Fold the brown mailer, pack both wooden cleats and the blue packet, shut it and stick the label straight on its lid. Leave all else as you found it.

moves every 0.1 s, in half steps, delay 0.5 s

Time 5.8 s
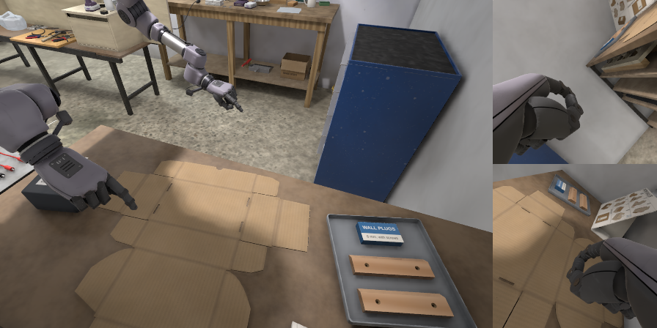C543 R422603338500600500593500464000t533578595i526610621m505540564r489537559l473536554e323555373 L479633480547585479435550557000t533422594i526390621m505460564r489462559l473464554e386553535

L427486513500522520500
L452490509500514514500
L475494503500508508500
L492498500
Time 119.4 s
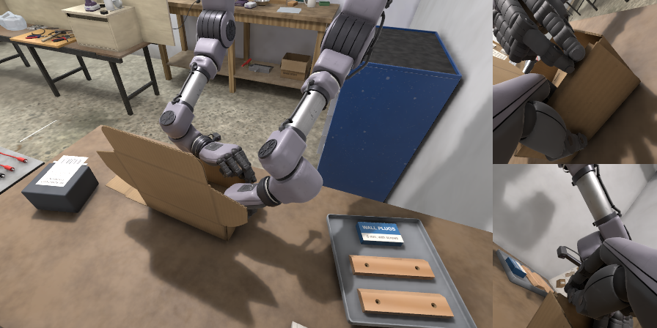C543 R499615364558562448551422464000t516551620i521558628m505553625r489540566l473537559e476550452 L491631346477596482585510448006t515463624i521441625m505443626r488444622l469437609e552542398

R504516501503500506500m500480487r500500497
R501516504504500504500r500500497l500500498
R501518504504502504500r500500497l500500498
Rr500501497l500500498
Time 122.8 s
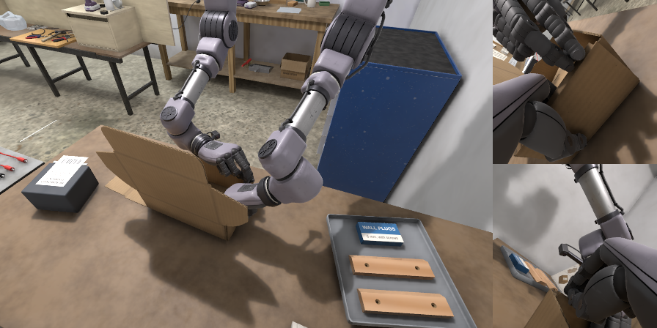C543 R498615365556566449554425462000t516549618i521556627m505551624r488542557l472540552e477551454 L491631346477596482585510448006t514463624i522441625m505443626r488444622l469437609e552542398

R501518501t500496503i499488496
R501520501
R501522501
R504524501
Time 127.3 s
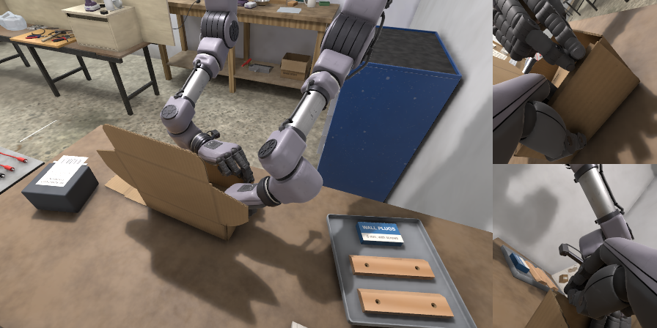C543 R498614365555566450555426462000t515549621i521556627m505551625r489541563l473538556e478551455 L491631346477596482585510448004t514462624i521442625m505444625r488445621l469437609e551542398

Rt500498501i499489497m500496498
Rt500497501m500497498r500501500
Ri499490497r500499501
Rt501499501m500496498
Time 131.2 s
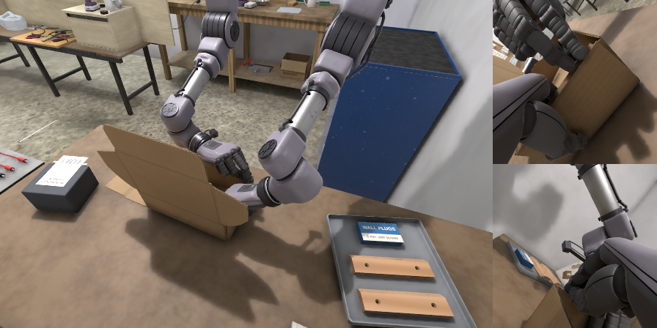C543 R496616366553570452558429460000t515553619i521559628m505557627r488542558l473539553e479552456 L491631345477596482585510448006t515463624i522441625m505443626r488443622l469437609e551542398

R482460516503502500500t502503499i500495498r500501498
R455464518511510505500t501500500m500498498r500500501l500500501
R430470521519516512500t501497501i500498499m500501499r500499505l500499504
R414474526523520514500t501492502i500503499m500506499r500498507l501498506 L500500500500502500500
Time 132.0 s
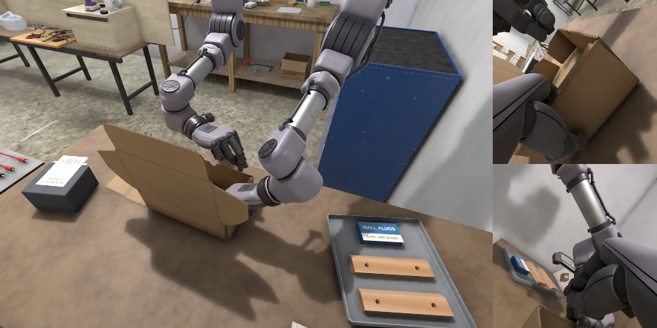C543 R492605369550573454558432456000t514546622i521553626m505550626r488542558l473539553e483554466 L491631346477596482585510448006t515463624i522441625m505443626r488443622l469437609e551542398

R414504537526520516500t500499500i500500499m500501500 L500500500500508500500
R416508538526520514500t500496500i500504500m500504500 L501500501500508500500
R416506538526522514500t500498500 L500500500500506500500
R414504537524522515500t500495500i500505500m500505500
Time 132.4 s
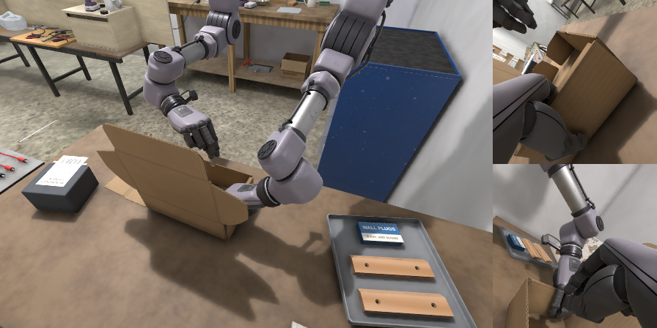C543 R473601376535586462557448436002t515539624i521557627m505555625r489540565l473538559e478554476 L491630346477596482583510445006t515463624i522441625m505443626r488444622l469437609e551541397

R414500534524522515500t500498500i500502500m500502500
R413500533524522515500t500495500i500504500m500504500
R414502531524522515500t500498500i500502500m500502500
R416508533527522515500t500495500i500505500m500505500
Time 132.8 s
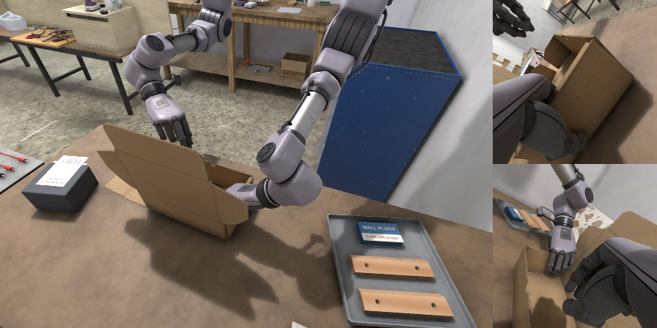C543 R455601384521595476551468420009t515535624i521559625m505559625r489540566l473538559e471554482 L491631346476596484580510441006t515463624i522440625m505443626r488444621l469437609e550540395

R424512533524520515500t500493500i501507500m500507500
R449508521516512512500t500490500i501509500m500509500 Lt499494498
Rt501490500i501509500m500509500
R500502500501500501500
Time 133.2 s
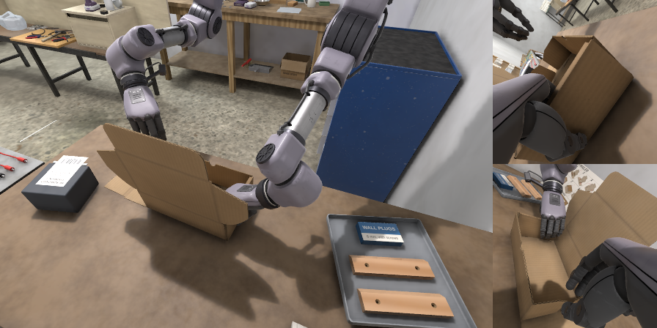C543 R436602392508599491539488409018t515531624i522563625m505563625r489540566l473538559e462552486 L491630346475596484579510440006t515462624i522440625m505443626r488444621l469437609e550539394

hold
hold
hold
Rt504502501i500504500m500501500
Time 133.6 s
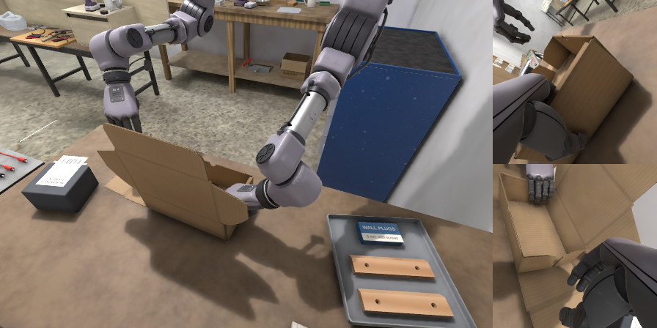C543 R420603399499600506526506404034t514523624i523571625m505571625r489540566l473538559e456550486 L491631346475596484579510440006t515463624i522440625m505443626r488444621l469437609e550539394

Rt529518498i502520499m500513503r500499507l500500502
Rt549539486i504541491m500539500r500508533l501498514
Rt546558468i506552478m500559488r497549553l496522540
Rt516564457i504539477m500556476r492593530l487566536
Rt486551464i503522483m500534478r492589497l484579510
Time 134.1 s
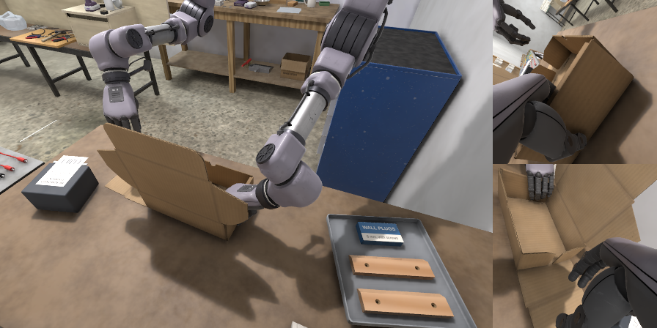C543 R420603399498600507526507404046t515516624i523577625m505577625r489540566l473538559e457550485 L491631346476596484579510440006t515463624i522440625m505443626r488444621l469437609e550539394

Rt482527481i501511490
Rt489508496i500503497m500503498r499514490
Rt497497506i499494507m500480515r501494505l499502498
Rt495489513i498483515m500422519r505447518l505477512
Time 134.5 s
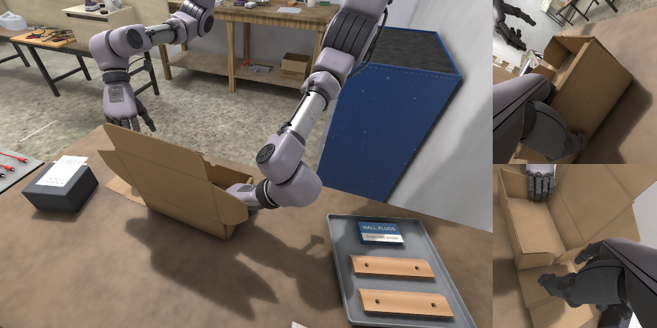C543 R420603399498600507526507404050t567553610i527619616m505618625r489551605l473538580e457550485 L491631346476596484579510440006t515463624i522440625m505444626r488444621l469437609e550539394

Rt487483516i497478517m500394480r508406492l514436505
Rt479482512i498479514m500421443r507416451l515425471
Rt485487508i498486508m500469449r503457444l509451452
Rt491494501i499491504
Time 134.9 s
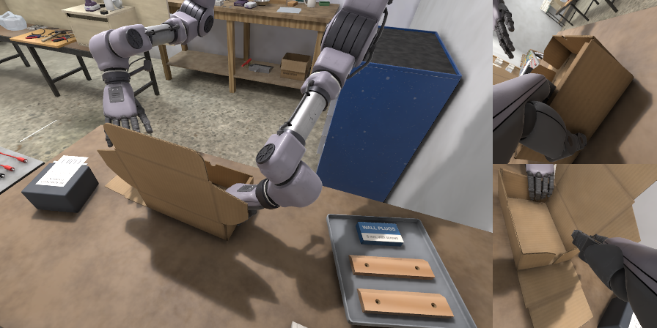C543 R420603399498600507526507404030t557602575i530642598m505652604r481638603l457615592e457550485 L491631346476596484579510440006t515463624i522440625m505444626r488444621l469437609e550539394

Rt497496502m500500493l500499488
Rt498498501m500501495r500501494l500500496
Rm500501496 L503500500
Rt499500499r500501497 L504500499 B500498500
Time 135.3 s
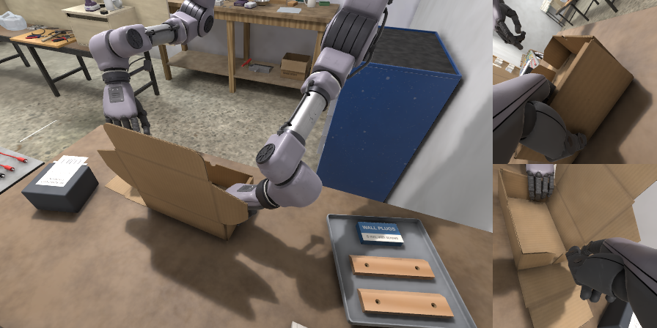C543 R420603399498600507526507404000t543586592i527619617m505543590r489544595l471550593e457550485 L491631346476596484579510440006t515463624i522440625m505444626r488444621l469437609e550539394

L508502497 B500496500
L510500496 B501494499
L515500495 B501493499
L518500493 B501492499
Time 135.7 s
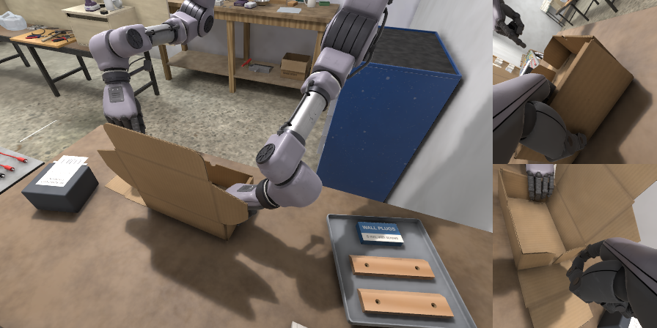C543 R420603399498600507526507404000t534578595i526610621m505540566r489536562l473536557e457550485 L491631346476596484579510440006t515463624i522440625m505443626r488444621l469437609e550539394

L522500491 B501490499
L525500491 B501488498
L527500492 B501486498
L531500491500498500500 B502485499
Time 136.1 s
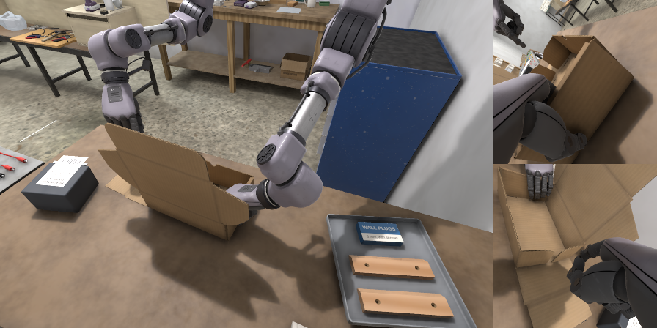C543 R419603400498600507526507404000t533578594i526610621m505540564r489537559l473536555e455550486 L492631346476596484579510440006t515463624i522440625m505444626r488444621l469437609e550540394

L534500488 B502485499
L534500485 B502484498
L534500488 B501484498
L535500489 B502483498
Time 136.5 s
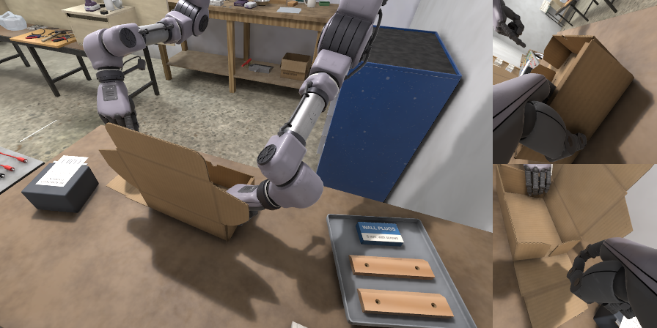C543 R415603401498600507526507404000t533579594i526610621m505540564r489537559l473536555e452550488 L492631345475596484579510440006t515463624i522440625m505443626r488444621l469437609e548541396

L537500488 B502483498
L535500487 B502483498
L532500487500498500500 B501484498
L534500488 B501484498
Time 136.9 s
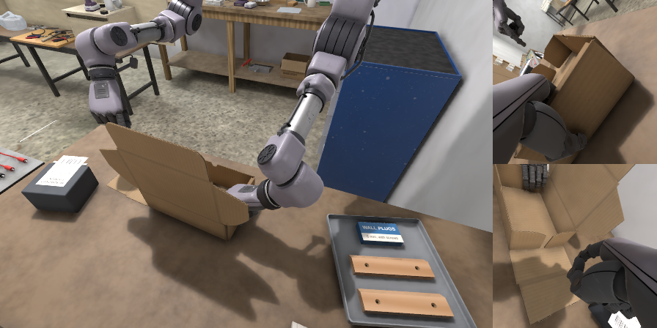C543 R408603404498600507525507404000t533579594i526610621m505540564r489537559l473536555e446550490 L492631345476596484579510440006t515463624i522440625m505443626r488444621l469437609e547543398

L529500490 B502486498
L529500490 B502487499
L527498490 B501487499
L524500492 B501489499
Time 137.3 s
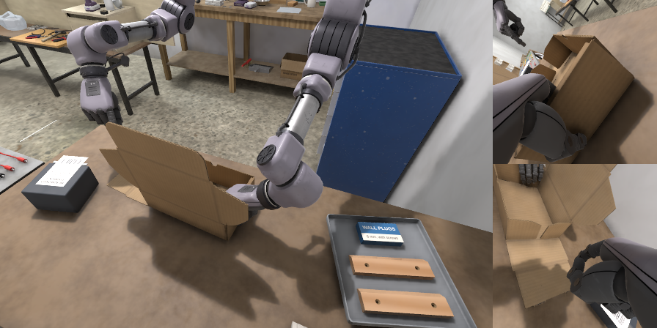C543 R401603407498600507525507403000t533579594i526610621m505540564r489537559l473536555e439550493 L492631345475596484579510440006t515463624i522440625m505443626r488444621l469437609e544544399

L520500494 B501490498
L517500491 B501492499
L514500494 B501494499
L508500497 B500496500
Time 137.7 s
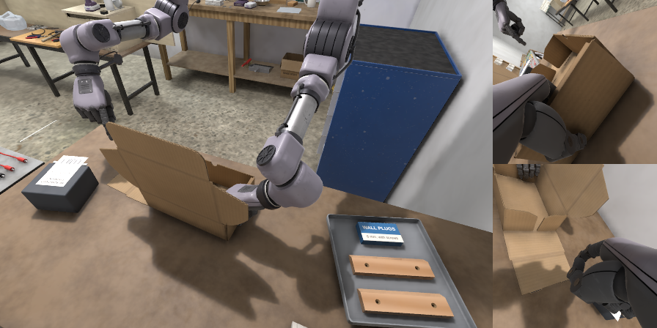C543 R395603410498600507524507403000t533578594i526610621m505540564r489537559l473536555e433550496 L492631345476596484579510440006t515463624i522440625m505443626r488444621l469437609e542544400

L506498497 B500497500
hold
hold
hold
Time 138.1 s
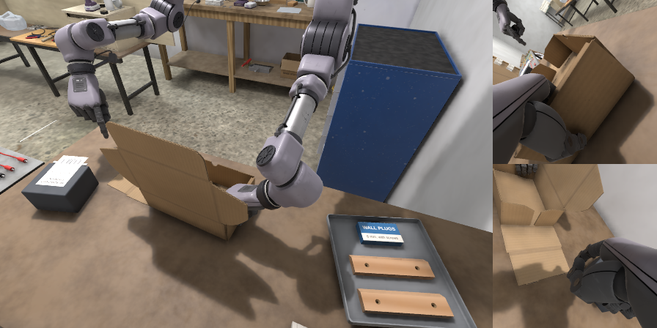C543 R391603412498600507524507403000t533578594i526610621m505540564r489537559l473536555e429550498 L492631345476596484579510440006t515463624i522440625m505443626r488444621l469437609e541544401

hold
hold
R504536504 L500504500i500504499
R509570508 L500510500t500493498
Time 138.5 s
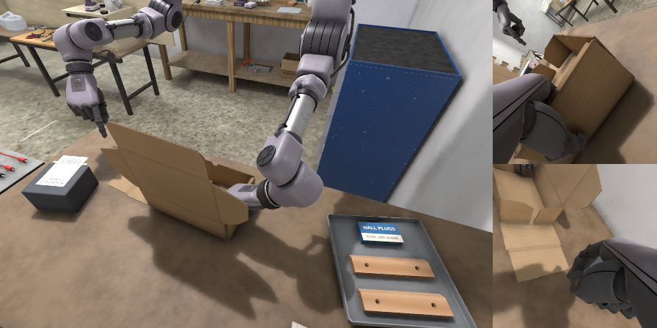C543 R389603413498600507524507403000t533578594i526610621m505540564r489537559l473536555e428550498 L492631346475596484579510440006t515463624i522440625m505444626r488444621l469437609e540544401

R512588511 L501512501
R509586511 L501514501t500492497i500505498m500506497r500501500
R509586511500498500500 L501516501t501491497
R510580510 L501516501t501489497i500506498m500507497
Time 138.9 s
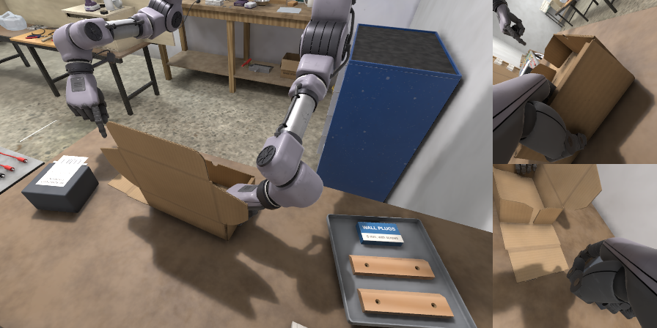C543 R390604413498600507524507403000t533579594i526610621m505540564r489537559l473536555e428550498 L492631346476596484579510440006t515463624i522440625m505444626r488444621l469437609e540544401

R506548506 L503514503r500501499
R504518504 L503514503
R499500501 Lt501490497i500505499
Lt502488496i500506498m500504499
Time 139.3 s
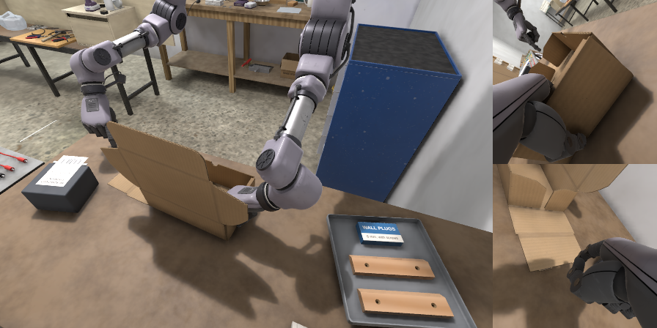C543 R392622415499600507524507403000t533578594i526610621m505540564r489537559l473536555e432552496 L491632345475595484579510440005t514462624i522441625m505444625r488444621l469437609e539543400

hold
hold
hold
hold
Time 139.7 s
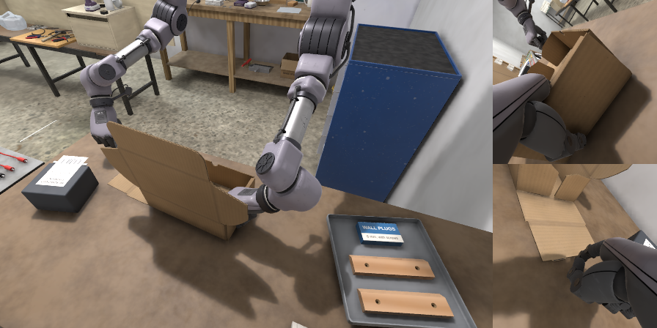C543 R393631416498600507525507403000t533578594i526610621m505540564r489537559l473536555e433552493 L491633345475595484579511440005t514462624i522441625m505444625r488445621l469437609e538542398

R499498501
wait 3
R501506501
R504514501
R504518501
R506516500
R508508497
R514502494
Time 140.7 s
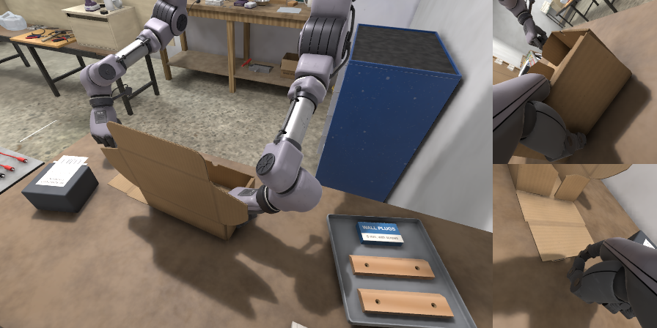C543 R393631416498600507525507403000t533578594i526610621m505540564r489537559l473536555e433552493 L491633345475595484579511440005t515462624i522440625m505443626r488445621l469437609e538542398

R515500493
R518500493
R515498495500500500500
R513494498
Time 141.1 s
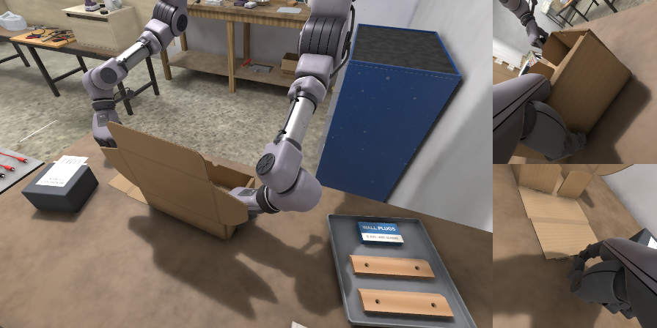C543 R394634416499600507525507403000t533578594i526610621m505540564r489537559l473536555e434552491 L491633345475595484579511440005t515462624i522440625m505443626r488445621l469437609e538542398

R510484498i501506498
R510474496
R513468496i501508498
R517464494i501509497
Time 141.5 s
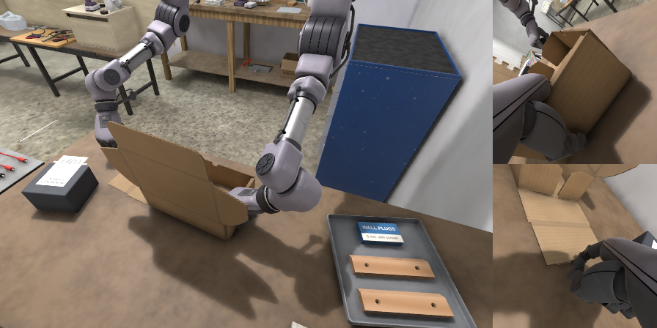C543 R396634414498600507524507403000t533578594i526605623m505540564r489537559l473536555e436553491 L491633345475596484579511440005t515462624i522441625m505443626r488445621l469437609e539542398

R522462491i501510497
R528462488i501514495
R535466484i502515495
R534472485500496497500i502516494
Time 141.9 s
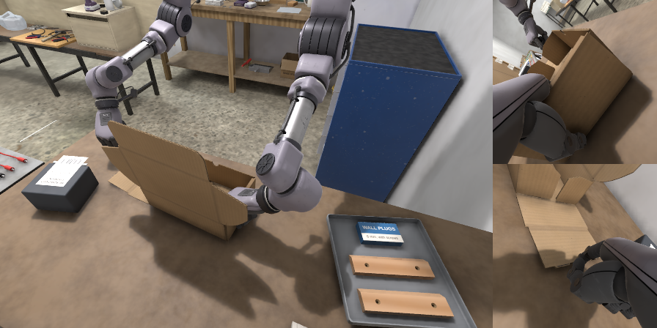C543 R397631414497600507524507403000t533578594i526602623m505540564r489537559l473536555e437553492 L492633345475596484579511440005t514462624i522441624m505443626r488445621l469437609e539542397

R506476494497488494500i502518493
R470486508494480492500i502519493
R449508515494476492500i501508497
R452532515493478493500i499494503
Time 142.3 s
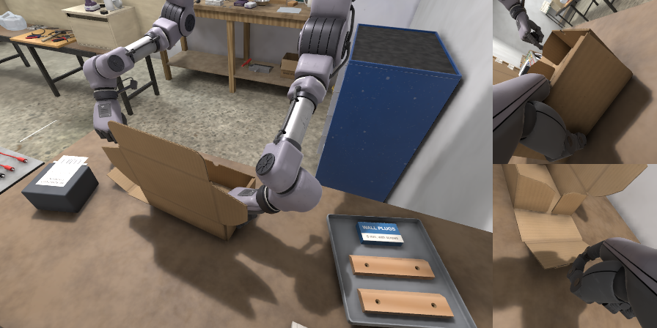C543 R400622413497600507524507403000t533578594i526602624m505540564r489537559l473536555e440553494 L491633345475596484579511440005t514462624i522441624m505444626r488445621l469437609e539542397

R459546511493480493500i499491504
R461546509494482494500i499493503
R472546503494482494500
R484548496493480493500
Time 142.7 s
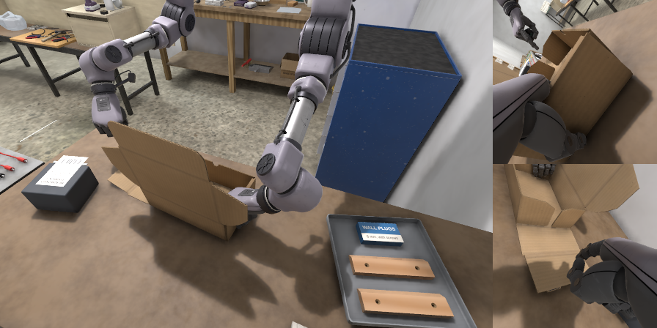C543 R400617411500600504531503405000t533578594i527618618m505540564r489537559l473536555e437553495 L492633345475595484579511440005t514462624i522441625m505443626r488444621l469437609e538542397

R493548493493480493500
R493544493494480494500
R497528497497488497500
hold
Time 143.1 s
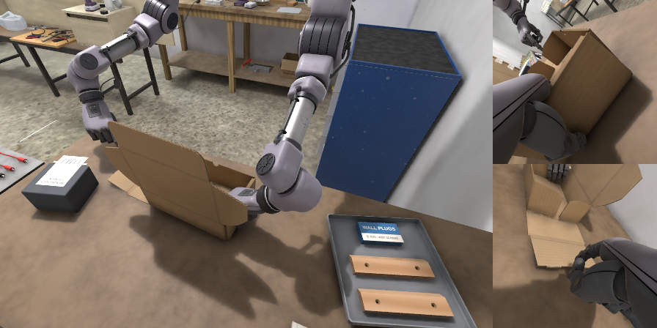C543 R391625414505600499545497411000t533578594i527611621m505540564r489537559l473536555e425550491 L492633345475595484579511440005t514462624i522441625m505443626r488444621l469437609e538542398

hold
R499500504500500500500
hold
hold
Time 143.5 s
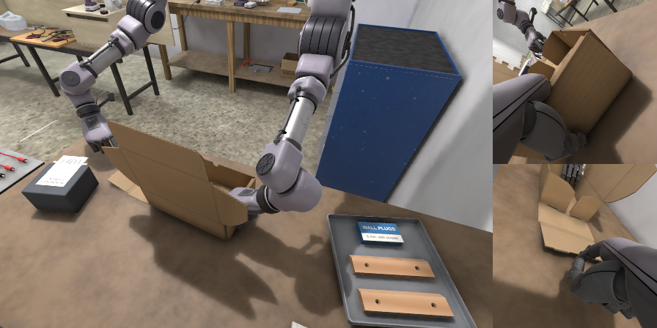C543 R389635412510599495557490419000t533578594i526610622m505540564r489537559l473536555e418545477 L492633345475595484579511440005t514462624i522441624m505443626r488444621l469437609e538542398

R513496501
R525488499500502500500
R527476498
R521466495
